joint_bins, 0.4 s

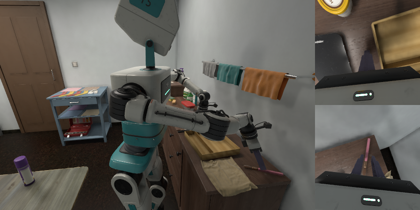R joints 77 -6 -100 53 -122 67 -106, 621 45 42, 45 -4 -89, -8 -100 0, 30. L joints 65 82 -92 118 -106 68 58, 331 389 15, -1 0 -100, 34 -94 0, 0. Torso joints 395. Base. Camera 291 -664 588, -26 90 -35, 96 27 -2

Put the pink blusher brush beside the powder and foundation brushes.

128 128 128 128 128 128 128 60 129 132 130 134 129 130 129 0 128 128 128 128
